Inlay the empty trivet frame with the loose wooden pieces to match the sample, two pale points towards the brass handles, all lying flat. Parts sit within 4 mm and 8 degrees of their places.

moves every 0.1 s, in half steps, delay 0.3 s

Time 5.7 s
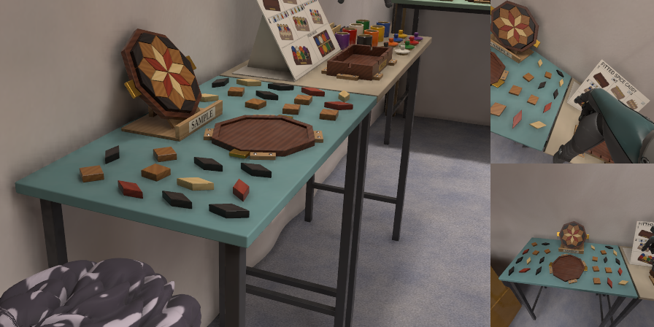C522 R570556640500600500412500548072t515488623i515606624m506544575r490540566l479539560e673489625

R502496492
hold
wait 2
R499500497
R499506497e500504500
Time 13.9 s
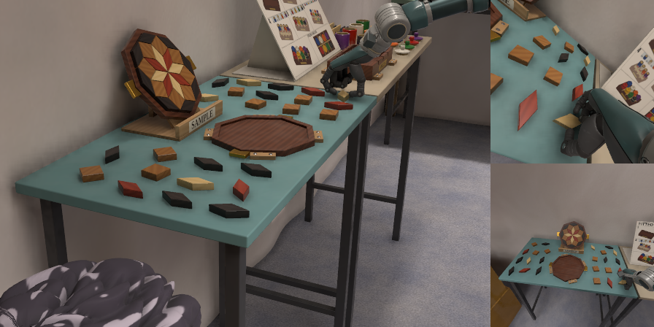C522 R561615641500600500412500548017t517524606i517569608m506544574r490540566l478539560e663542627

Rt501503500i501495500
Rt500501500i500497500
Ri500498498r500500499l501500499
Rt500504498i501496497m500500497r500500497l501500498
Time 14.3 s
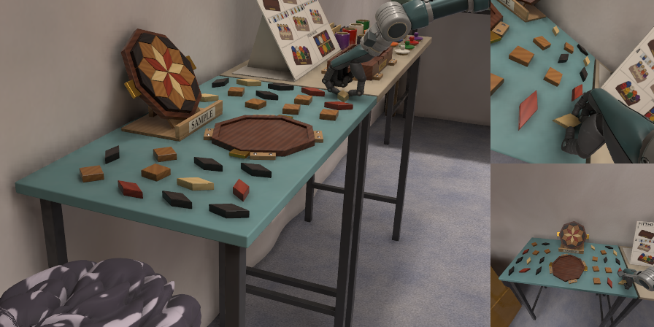C522 R561615641500600500412500548012t517526606i518564608m506544574r490540566l478539560e663542627

R501496498t500506498i501494497l501500497
R501476498t500505498m500500497r500500497
R497456494500502500500i501493497m500500497r500500497l501500497
R485458475500504500500m500500497r500500497
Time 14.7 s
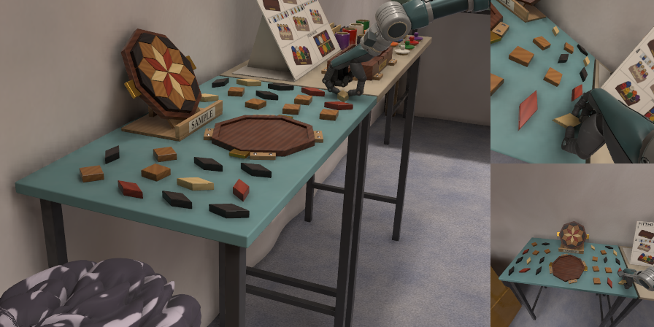C522 R561615641500600500412500548012t518527607i518564608m506544572r490540564l479539558e663542627

R469474454500506500500m500500497r500500497l500500498e472492504
R449482433500508500500m500500497r500500497l500500498
R438484420500510500500
R434488411498512499500m500500497r500501498l500501498
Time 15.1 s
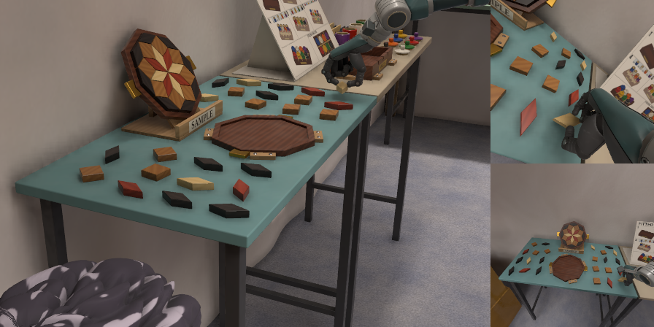C522 R558608637500600500413500550012t518528607i518564608m506544568r490540561l479540555e661541627

R435492409500512500500
R434494411500512500500m500500497r500501498l500501498
R434494411500512500500e407512485
R434496411499514502500e405508479
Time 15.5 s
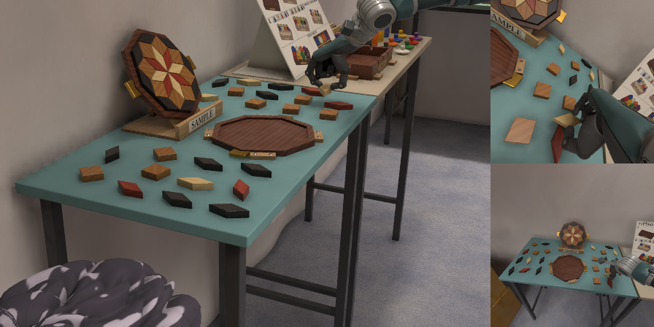C522 R543605617500600500418500558012t518528607i518564608m506544565r490540558l479540552e645542627

R433496412499512502500m500501499r499502499l500501499e399506471
R434500411500512500500
R436502412500512500500
R438504415500512500500
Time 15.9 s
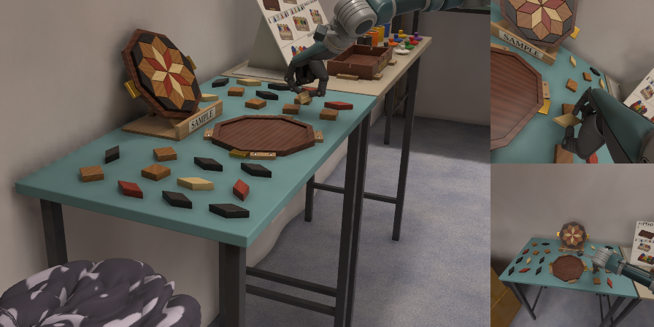C522 R531605601499600499423500564012t518528607i518564608m506544563r490541556l478541551e625544623

R445508424500510500500
R456510440500508500500e436510455
R470508457499506502500e456504468
R484502477
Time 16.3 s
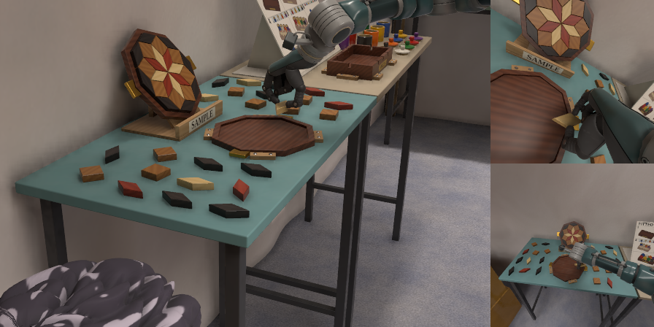C522 R518606583500600498429501571012t518528607i518564608m506545562r490542556l478542551e605548613

hold
R501498498
hold
hold
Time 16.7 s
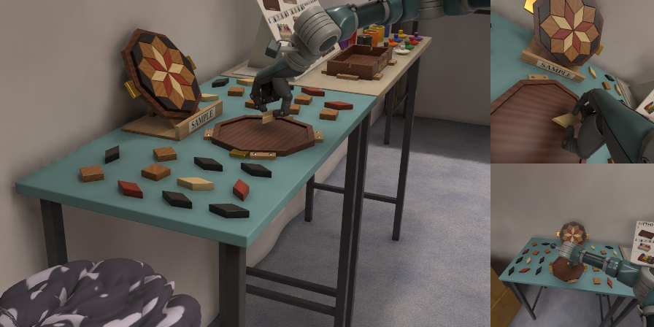C522 R513607578499600498431501572012t518528607i518564608m506545562r490542556l478542551e600548609

R503502499493500505500
R505504503485498510500
R508506507480498511500
R508506502482498510500
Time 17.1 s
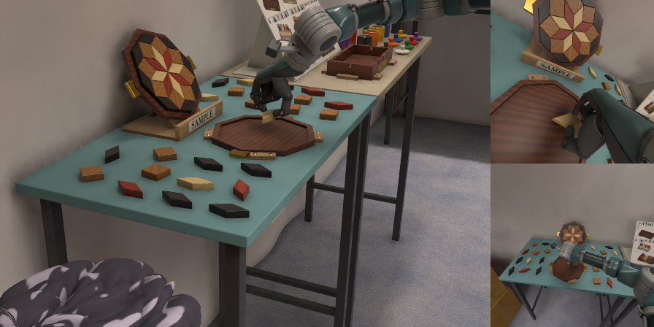C522 R513607577498600496431501572012t518528607i518564608m506545562r490542556l478542551e601549609

R504512500489498507500
R502518497
R501516498
R501512498
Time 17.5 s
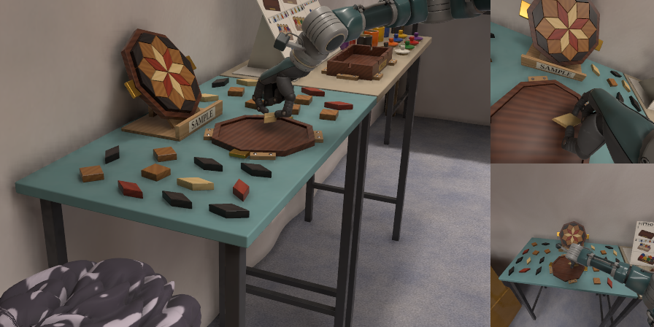C522 R514609578491598484430505571012t518528607i518564608m506545562r490542556l478542551e607552613

R501508498
R501506498
hold
hold
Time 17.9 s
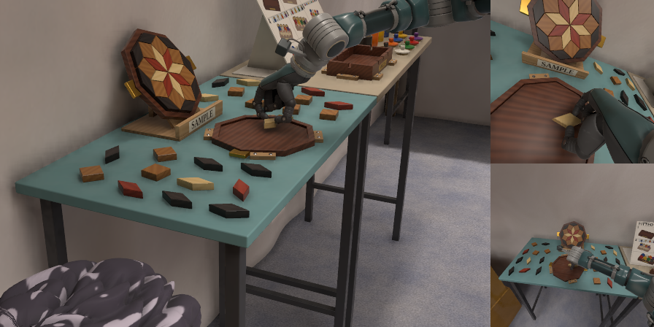C522 R514612578491598483429505571012t518528607i518564608m506545562r490542556l478542551e607553613

Rt498504497r500501500
Rt498502498i501496499
R501502498t499500498i501497499m500500501r500500501l501500501
Rm500500503r500499502l501499502
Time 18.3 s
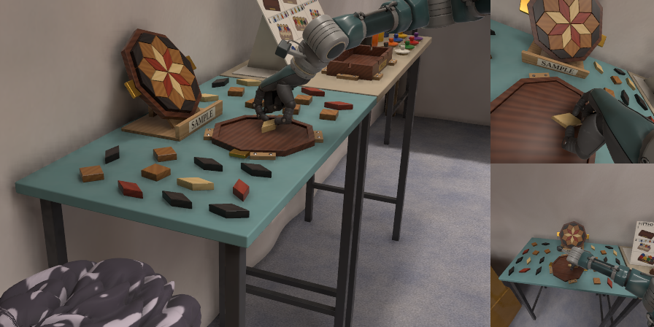C522 R514612578491598483429505571011t517528607i518564608m506545562r490543556l478542551e607553613

Rm500499503r500499502
Rm500499503r500500502l500499502
hold
hold
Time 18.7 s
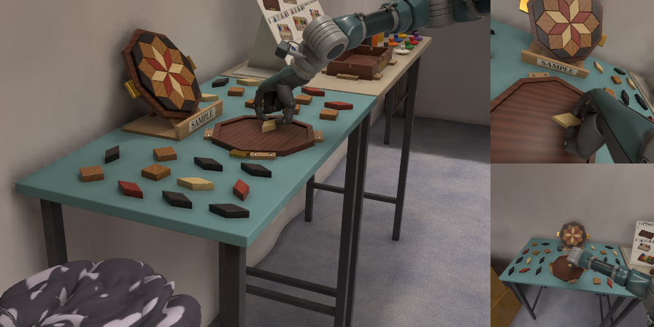C522 R514613579491598483429505571012t517527606i518564608m506545565r490542558l479541552e607553613

R501498498t500501500i500499500
R501496498t500500501i500499500m500500499r500500499l500500499
R501494498t500499500i500501500
R501490498t500498500i500502500
R502480497t500496500i500505500m500500501r500499501l501500501
R504472500t499492501i498510500m500500504r500500502
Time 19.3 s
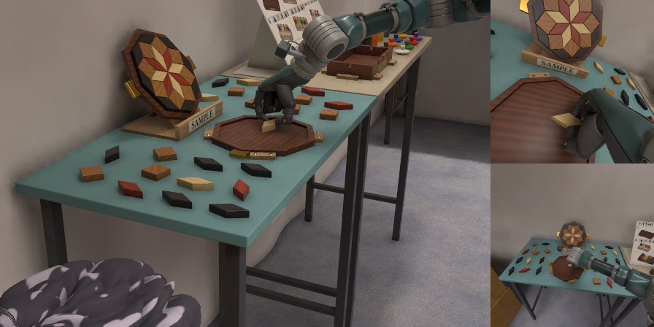C522 R514612579491598483429505571012t517527606i518563608m506544566r490542558l478541553e607553613

R518476513501506498500t500494500m500500506r500500502l500500502
R534484529504514498500t500497500m500500506r500500502l501498503e520482517
R552490546506522497500m500500504r500500502l501498503
R563492558507528495500r500500502l501498503
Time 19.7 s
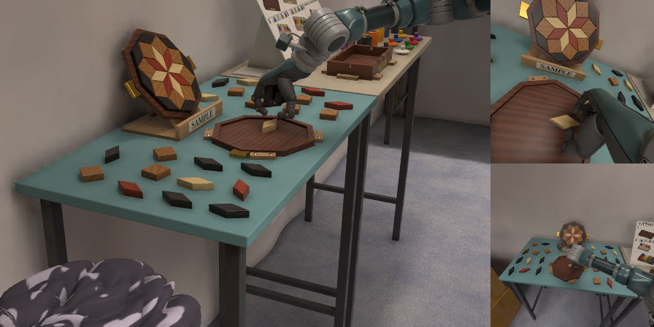C522 R515608580491598484431505572024t516520607i517573608m506544569r490542560l478540554e608551614

R569496561506530494500m500500501r500500502l500500502
R569500561506528494500m500500501r500500502
R568504563508528493500r500500502l500500501
R569506564507528492500l500500501e545490517
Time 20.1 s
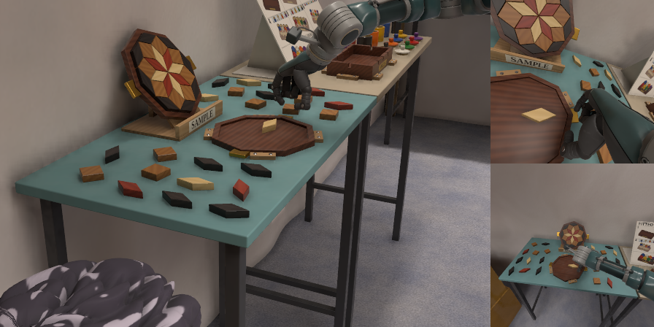C522 R527607592491599490445504584025t516519606i516574608m506544573r490542563l479538557e617549619

R568508563507528492500r500499501l500500501
R566508562507528492500r500499501l500501501
R565514559505528491500
R559514553504526493500r500499501
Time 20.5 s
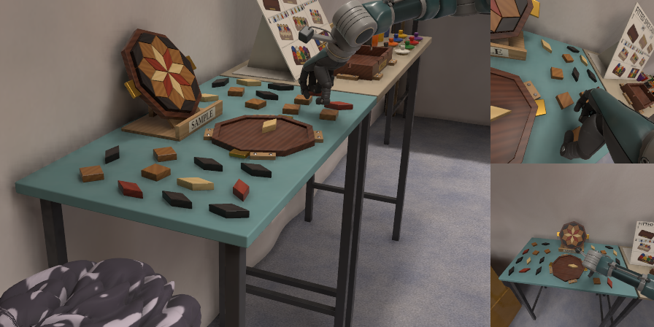C522 R541608606494600496463502593025t516519606i516574608m506544574r490541564l478538559e627548623

R546514541503520495500
R532512528502514497500r500500501
R517506515
R505502503501502498500
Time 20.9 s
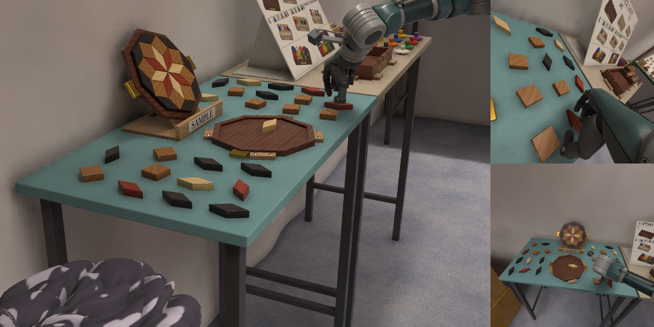C522 R554611618498600499481500598025t516519606i516574608m506544574r490540566l478539559e635548625

hold
R500498496
R501498498t500502500i500497500
R503506499t501504500i501495500
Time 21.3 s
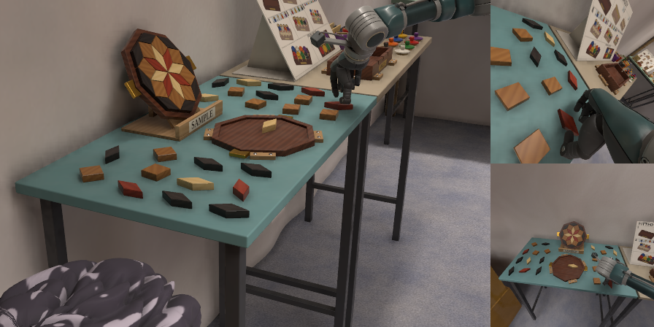C522 R556612620499600500484500599025t516519606i516574608m506544574r490540566l478539559e636548626

R503514499502498501500i501495500
R501516498t500503500i501495500e500502500
R499510497t500503500i500495500e496498500
Ri500495500
R502500497t500503500i500495500
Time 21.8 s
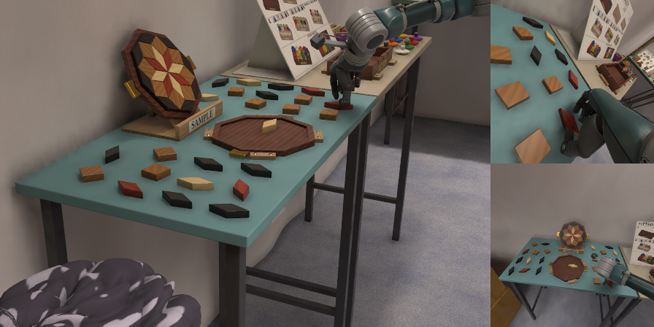C522 R556614620499600500483500599019t517523606i517569608m506544574r490540566l478539559e637549626

Rt501503500i501495500
Rt501503500i501495500
Rt500501499i500498498r500500499
Rt500503498i501496497m500500498r500500497l501500498
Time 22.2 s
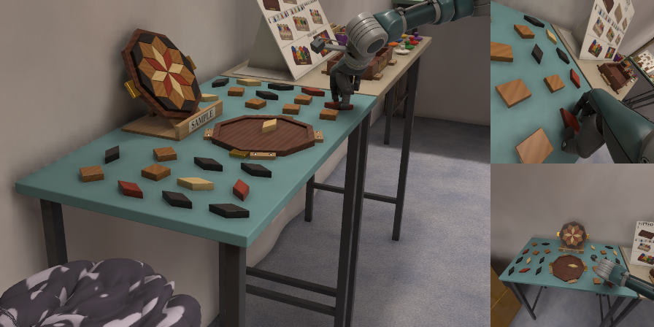C522 R556615620499600500483499599013t517526606i518564608m506544574r490540566l478539559e636549626

Rt500505497i501494496m500500497
R501496498m500500497r500500497l501500497
R501476498m500500497r500500497
R498456496m500500497r500500497l501500498
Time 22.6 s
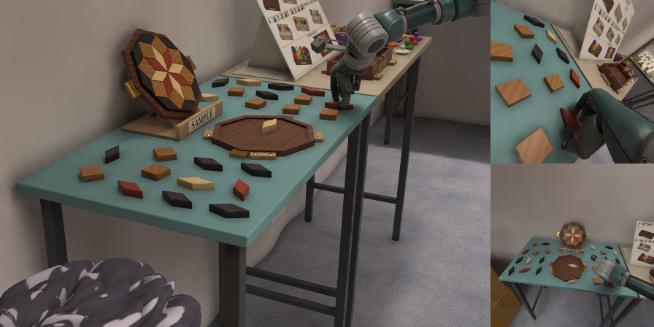C522 R556615620499600500483499599012t518527607i518564608m506544572r490540564l479539558e636549626

R484458479500494500500m500500497r500500497l500500498
R470472460500486500500
R454480441500480500500m500500497r500500497l500500498
R445482428500476500500e444496486
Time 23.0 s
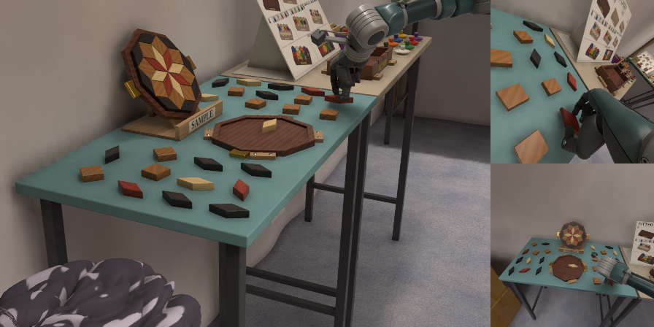C522 R555609619499600500482500598012t518527607i518564608m506544568r490540561l479539555e636547626

R440486421500472500500m500500497r500501498l500501498
R440492421499472502500
R440494421499472502500m500501498r499501499l500501499
R439496423499472502500e442500476
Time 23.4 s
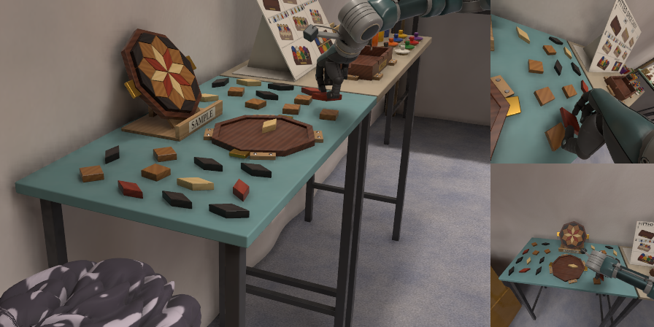C522 R542605603499600500463500593012t518527607i518564608m506544565r490540558l479540553e625547623

R439498423499472502500m500501498r500501499l500501499
R441500422499472502500
R444504426499474502500
R449506433499476502500t499504497r499501499
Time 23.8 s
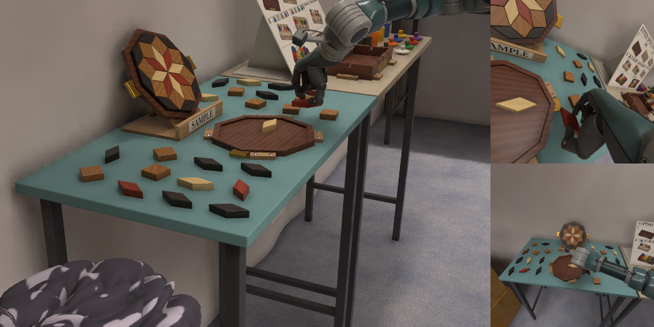C522 R529605587499600499445500583012t518528607i518564608m506545563r490541557l478541552e612547617

R460510446500482500500
R472508461500488500500e471502478
R485506478499492502500e485498489
hold
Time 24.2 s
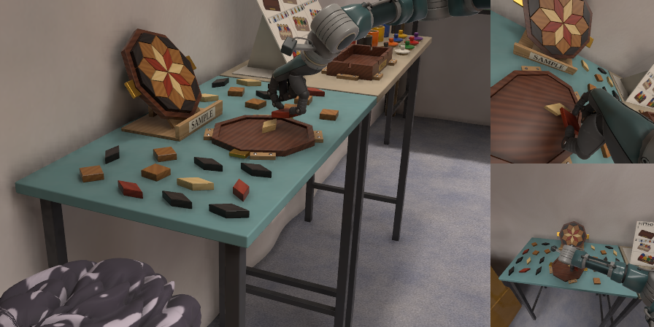C522 R520606575499600499433500575012t518528607i518564608m506545562r490542556l478541551e602550610

R503500499500500500500
hold
hold
R501504498
